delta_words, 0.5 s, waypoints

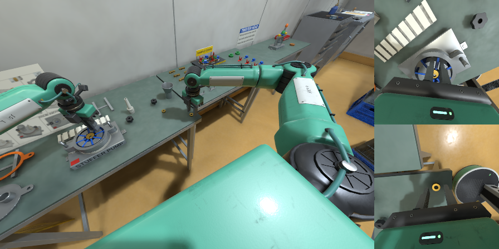R 27 489 503, 0 100 0, 67 0 -74, 38. L -413 434 345, -1 100 0, 99 1 -14, 14. Base. Camera 520, 0 77 64, 100 0 0

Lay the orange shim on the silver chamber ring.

R right 0 L left 76 up 18 near 19 cw 15 open 14 B500500500
